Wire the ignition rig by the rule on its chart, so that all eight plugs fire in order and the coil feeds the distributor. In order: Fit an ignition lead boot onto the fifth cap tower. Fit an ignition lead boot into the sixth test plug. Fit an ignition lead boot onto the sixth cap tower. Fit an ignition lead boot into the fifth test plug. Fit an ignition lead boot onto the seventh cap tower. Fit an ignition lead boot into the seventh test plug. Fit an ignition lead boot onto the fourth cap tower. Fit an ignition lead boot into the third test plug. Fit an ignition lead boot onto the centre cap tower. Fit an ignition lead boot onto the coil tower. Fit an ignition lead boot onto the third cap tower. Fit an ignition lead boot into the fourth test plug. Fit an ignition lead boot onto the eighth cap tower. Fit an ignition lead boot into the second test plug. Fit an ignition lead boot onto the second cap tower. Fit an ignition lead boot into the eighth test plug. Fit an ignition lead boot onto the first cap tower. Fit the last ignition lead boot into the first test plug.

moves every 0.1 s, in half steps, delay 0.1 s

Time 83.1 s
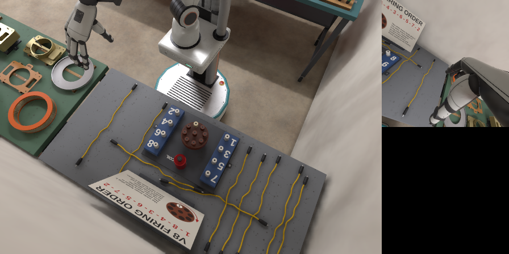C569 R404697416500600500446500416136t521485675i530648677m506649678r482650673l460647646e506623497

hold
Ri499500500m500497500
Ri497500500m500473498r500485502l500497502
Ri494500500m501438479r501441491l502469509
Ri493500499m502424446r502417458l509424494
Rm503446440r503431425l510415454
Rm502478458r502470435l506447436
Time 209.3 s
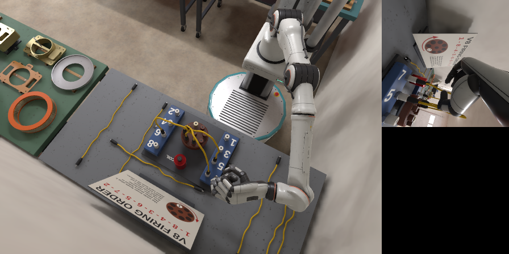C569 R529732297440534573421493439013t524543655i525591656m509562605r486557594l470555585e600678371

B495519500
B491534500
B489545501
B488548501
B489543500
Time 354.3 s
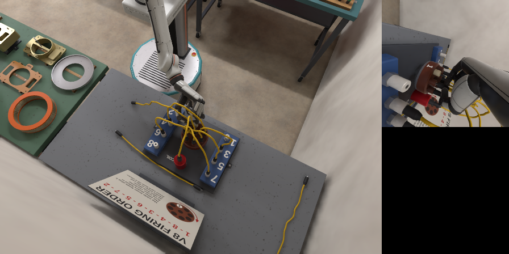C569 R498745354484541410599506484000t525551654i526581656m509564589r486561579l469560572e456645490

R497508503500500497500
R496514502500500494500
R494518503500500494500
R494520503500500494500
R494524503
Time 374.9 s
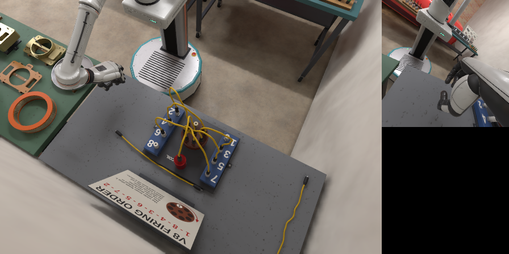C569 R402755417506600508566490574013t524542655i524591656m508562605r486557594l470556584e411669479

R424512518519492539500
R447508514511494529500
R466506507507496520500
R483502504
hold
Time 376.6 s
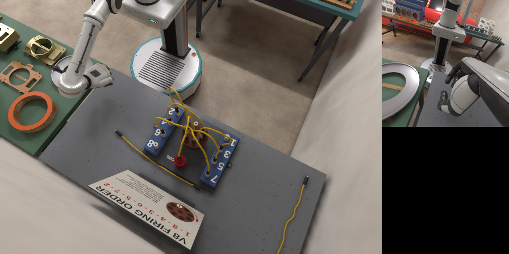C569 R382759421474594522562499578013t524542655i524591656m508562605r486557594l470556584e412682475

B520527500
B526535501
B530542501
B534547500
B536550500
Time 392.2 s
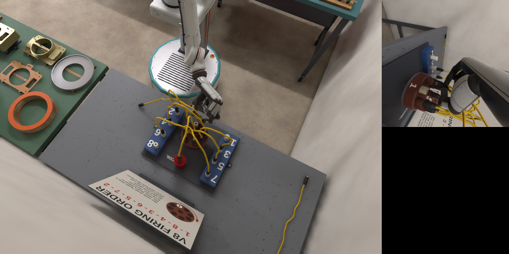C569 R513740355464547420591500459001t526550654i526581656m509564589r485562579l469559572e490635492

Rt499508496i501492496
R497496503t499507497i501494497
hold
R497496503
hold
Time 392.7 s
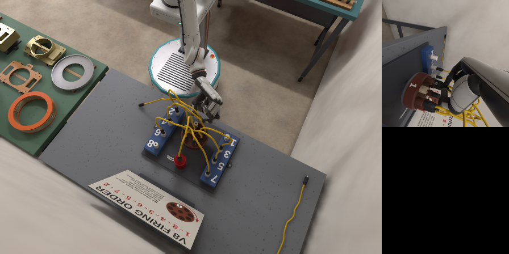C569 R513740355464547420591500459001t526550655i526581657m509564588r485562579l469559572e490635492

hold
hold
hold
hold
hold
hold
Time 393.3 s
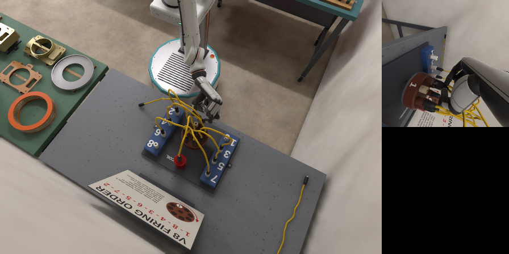C569 R513740355464547420591500459001t525550655i526581657m509564588r485562579l469559572e490635492

hold
hold
hold
hold
hold
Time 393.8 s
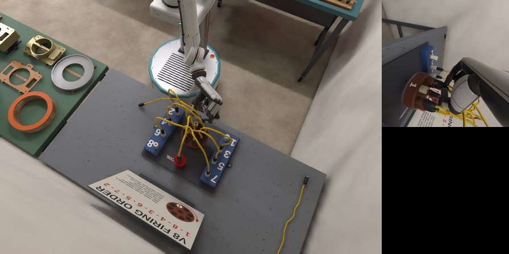C569 R513740355464547420591500459001t525550655i526581657m509564588r485562579l469559572e490635492

hold
Rt500507497i501493497m500500501
hold
Rt501508497i502492496
Rt501507497
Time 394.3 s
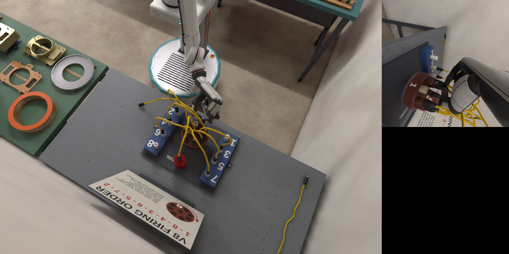C569 R513740355464547420591500459000t525551654i526581657m509564589r485562579l469559572e490635492

Ri501493497
hold
hold
hold
hold
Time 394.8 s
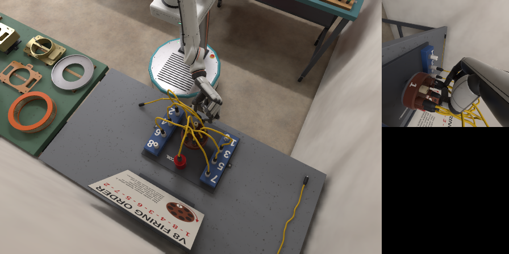C569 R513740355464547420591500459000t525551654i526581657m509564589r485562579l469559572e490635492

hold
hold
hold
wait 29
Rt501506498i501492496
hold
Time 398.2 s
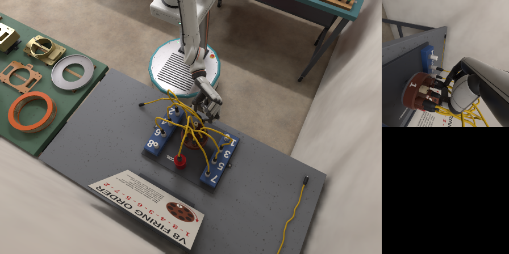C569 R513740355464547420591500459000t525551654i526581657m509564589r485562579l469559572e490635492

hold
hold
hold
hold
hold
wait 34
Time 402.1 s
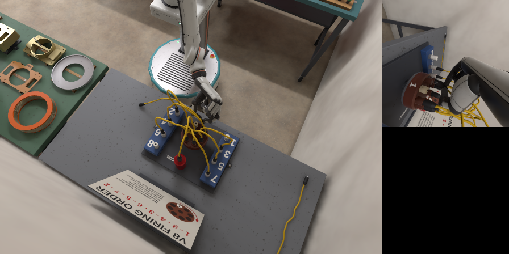C569 R513740355464547420591500459000t525551655i526581657m509564589r485562579l469559572e490635492

hold
hold
hold
hold
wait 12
Rt502507497
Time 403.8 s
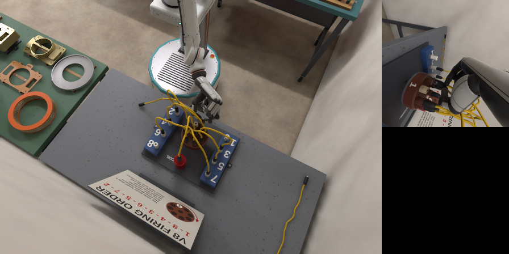C569 R513740355464547420591500459000t525551655i526580657m509564589r485562579l469559572e490635492

hold
hold
hold
hold
hold
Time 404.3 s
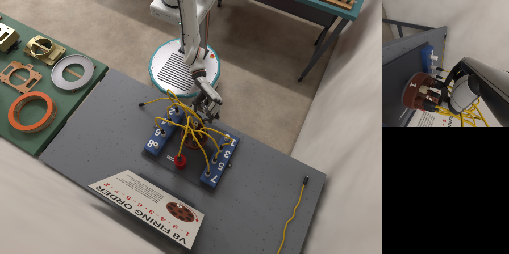C569 R513740355464547420591500459000t526551655i526581657m509564589r485562579l469559572e490635492

hold
hold
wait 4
R497502497
R495506493
R494510492
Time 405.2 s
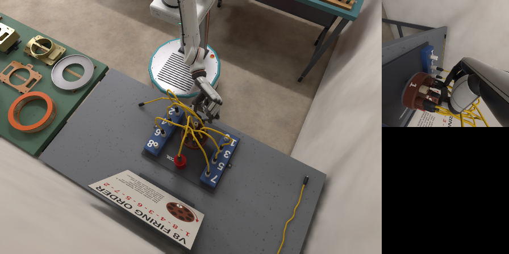C569 R513741354464547420591500459000t526551655i526581657m509564589r485562579l469559572e490636491

R494512492
R497512492
R501506490
R502504491t500507497
R503506494499500501500
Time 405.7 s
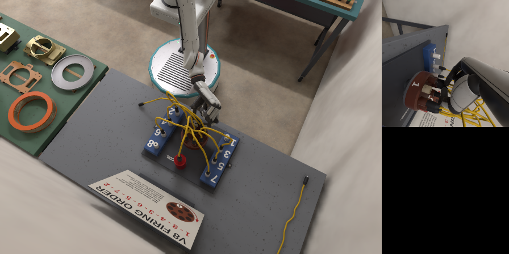C569 R512744351464547420591500459000t526551655i526580657m509564589r485562579l469559572e490638489

R507504501495498514500i502492496
R513504509491498527500t502509496i502491495
R515506513490498532500t502511495i502490494
R512506514490498532500t503513494i502488493
R506506511494500522500t503514493i502487492
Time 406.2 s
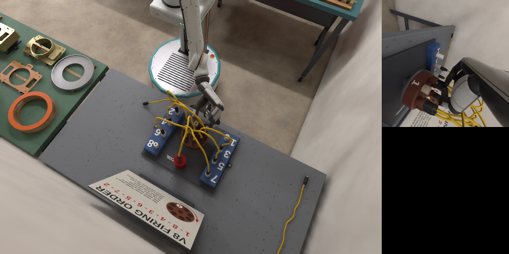C569 R514744351458534416591515460000t524551655i526580656m509564589r485562579l469559572e494640488

Rt503516492i503485491
hold
hold
R496510507500500497500
R493514507498500493500
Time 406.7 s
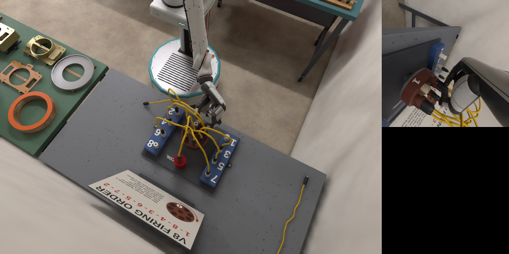C569 R515744352456530415589519460000t524551654i526580656m509564589r485562579l469559572e495640488

R493520507498500493500
R493522507500500494500
R493524507
R493526507
hold
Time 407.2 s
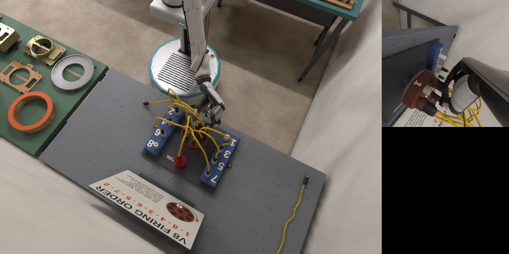C569 R515746352457530415590514460000t523551654i526580656m509564589r485562579l469559572e495642487

hold
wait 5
R495512506
R495504506501500501500
R497500506
R497496506
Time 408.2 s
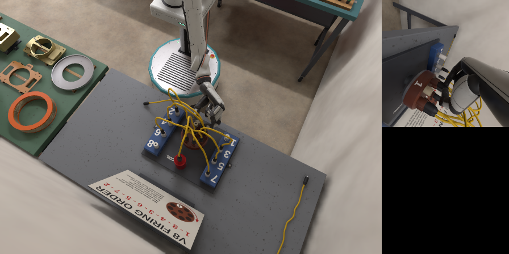C569 R515746352457530415590514460000t523551654i526580656m509564589r485562579l469559572e495641487

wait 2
Rt502516492
hold
Rt501512494i502489494
Rt501504498i501496498
Rt500499500i500501500l500500501
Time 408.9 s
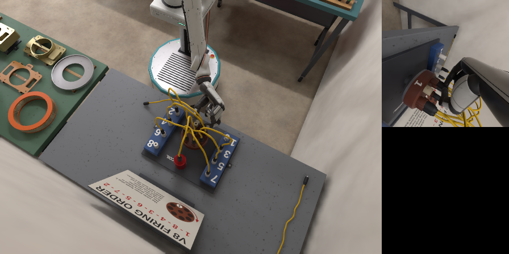C569 R514746352457530415590514460000t524551654i526580657m509564589r485562579l469559572e495641487

R497496503t500498500i500501500l500500501
Rt500498500i500502500l501500500
Rt500497500i500502500l501500500
Rt500495500i499507500m500499502r500499502l501499501
Rt500495500i499508500m500499508r500497507l500500504
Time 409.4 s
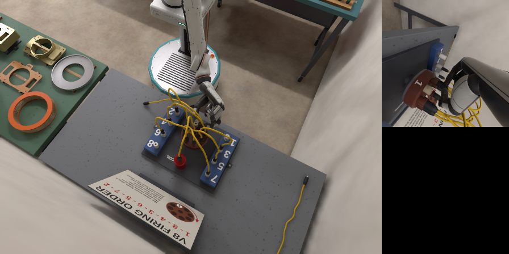C569 R514745352457530415590514460006t524547654i526584657m509564590r485561579l468559572e494641487

Ri499506500m500497510r500498505l500499506
Rm499498510r500498509l501497508
Rm499500508r500500505
Ri500499500r500501505l501499503
Ri500499500r500500503l501500502
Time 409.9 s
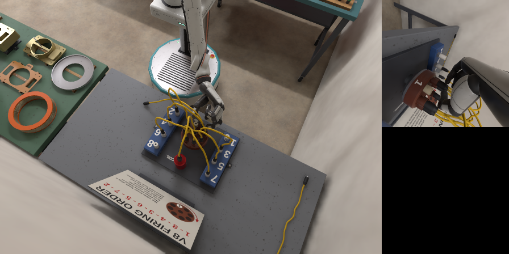C569 R514745352457530415590515460011t524544654i525591657m509562604r485559590l469556581e494641487

Rm500500502l501500502
R499496504l501500502
R500496506r500499502l501500502
R502496507
R505496515r500499501
R511494529
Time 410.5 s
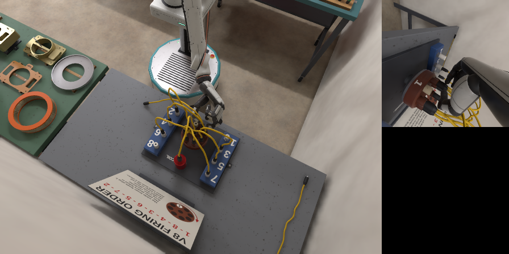C569 R514745353457530415590514460011t524544654i525590657m509561605r486558593l470556585e494640488

R522484556
R529474578500496500500t500499500i500501499
R519474595500482500500
R500482600503470500500i500501500
R483496590506464500500t500499500
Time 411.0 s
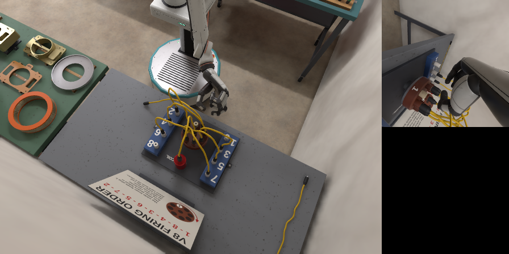C569 R520741369463530412593514466012t524543654i525591656m509561605r486557594l470556585e495631498

R475504578507462501500
R465510571510462501500
R458510567511462502500
R451512566513462504500
R448512566516462504500
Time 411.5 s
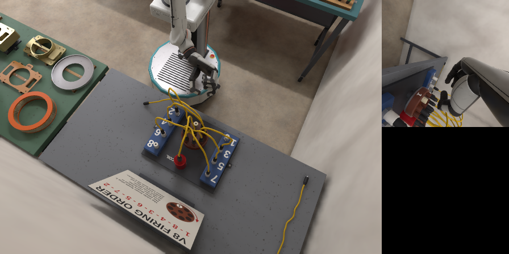C569 R514742393499537407598516505013t524542654i525592657m509561606r486557594l470556585e479623507

R449512567519462506500
R448512572522462509500
R447510570525464512500
R444508568529464516500
R441510568533462520500
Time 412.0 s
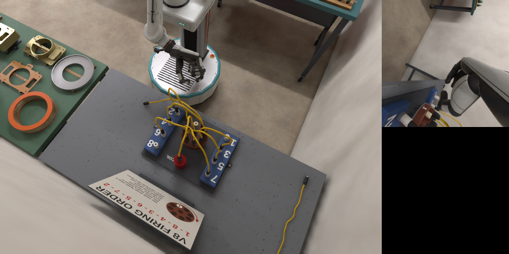C569 R502746413528553420588519543013t524542654i525592657m509561606r486557594l470556585e469621512

R434512572538460527500
R431514575543460533500
R426516581549456539500
R425518586554452541500
R433514574551458539500
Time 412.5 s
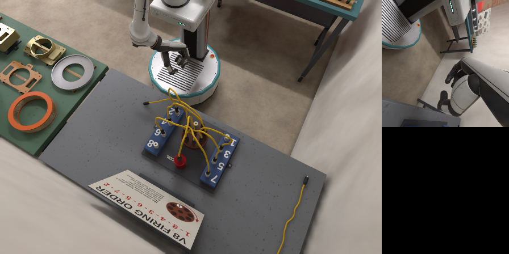C569 R487751434535582454561517577013t524542654i525592657m509561606r486557594l470556585e467622510

R445510561543464533500
R462506541529474524500
R477504522518484516500
R488502510510492509500
R495500506
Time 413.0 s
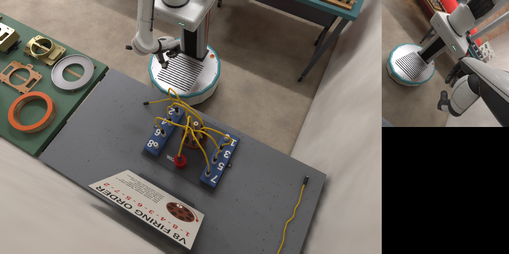C569 R473754449521598492533501595013t524542654i525592657m509561606r486557594l470556585e469627502

hold
hold
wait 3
R501500501
hold
hold
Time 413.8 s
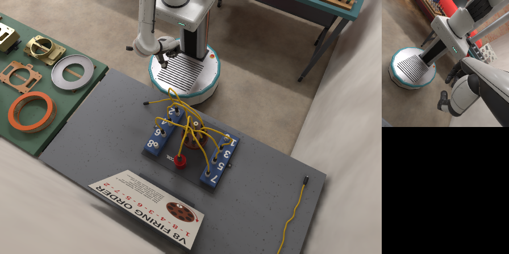C569 R473754450519598495531499595013t524542654i525592657m509561606r486557594l470556585e469628501

hold
B503500500
B511500500
B523499500
B536499501
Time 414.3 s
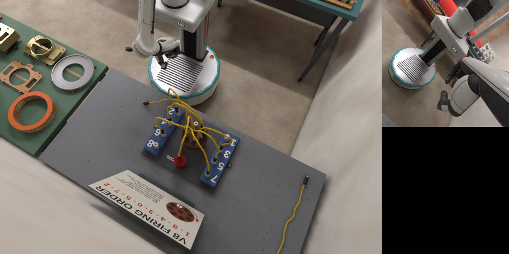C569 R471754446519598494531500595013t524542654i525592657m509561606r486557594l470556585e467627497

B547499501
B555499501
B560498501
B562498501
B561499501
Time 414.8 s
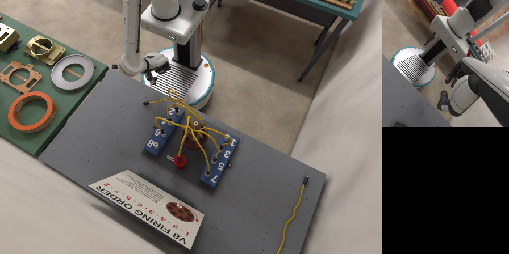C569 R456754419519598495531499595013t524542654i525592657m509561606r486557594l470556585e453628470

B557499501
B549499501
B539499500
B528499500
B515499500
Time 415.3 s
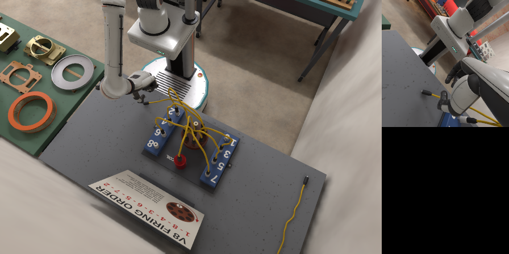C569 R445754398519598495531499595013t524542654i525592657m509561606r486557594l470556585e441627449

hold
hold
hold
hold
R496496502507502501500
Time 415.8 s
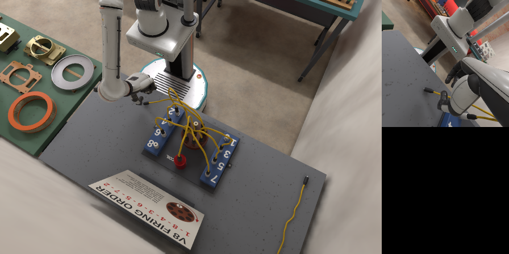C569 R444754397519598495531499595013t524542654i525592657m509561606r486557594l470556585e440628448

R494494503510504501500
R495512506503502500500
R496538510493500499500
R500564508491498498500
R504576504
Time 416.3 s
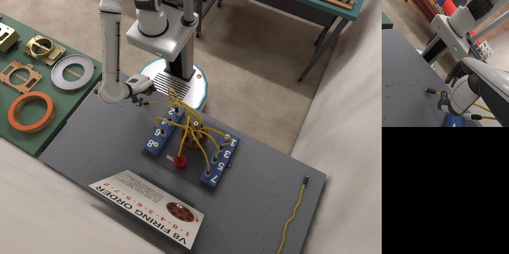C569 R444762398520598495532498595013t524542654i525592657m509561606r486557594l470556585e439631444

R504562501
R504538501
R501514501
hold
R500496503499500501500
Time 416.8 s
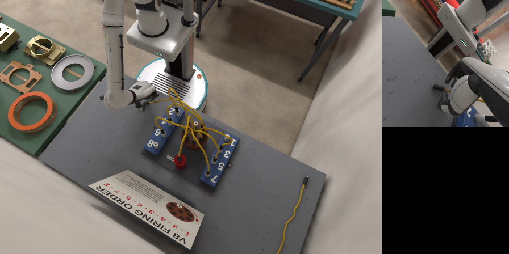C569 R444772398520598495532498595013t524542654i525592657m509561606r486557594l470556585e439635439

hold
R500500503
R500508503498494496500
R500518503497488494500
R501524501498490496500
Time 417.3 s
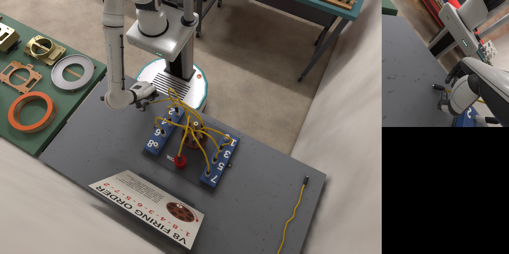C569 R445773398521598495529499596013t524542654i525592657m509561606r486557594l470556585e439635439

R503526503500492497500
R501520501
R501512501
hold
R500500503
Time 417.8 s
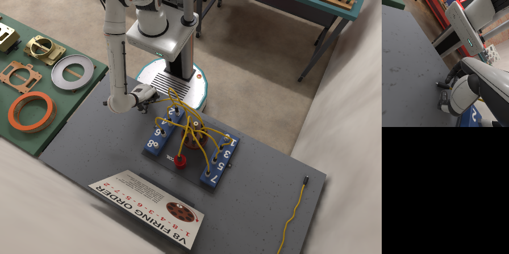C569 R445779398523597496524498597013t524542654i525592657m509561606r486557594l470556585e439639435

R499498501
Rt500503500i500497500
Rt500505500i500495500
Ri500495500
Rt500503500i500494500
Ri501494499
